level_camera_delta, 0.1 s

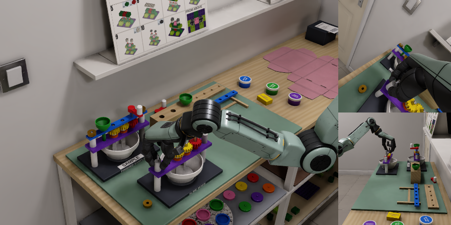R -9 863 984, -4 100 8, -80 -8 59, 9, tips 19 40 148, 30 70 150, 8 66 150, -13 51 68. Base. Camera 1000, 1 57 82, 100 -3 0

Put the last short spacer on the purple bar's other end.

R500501500500500500491t500502500i500499500m500499500r500500500
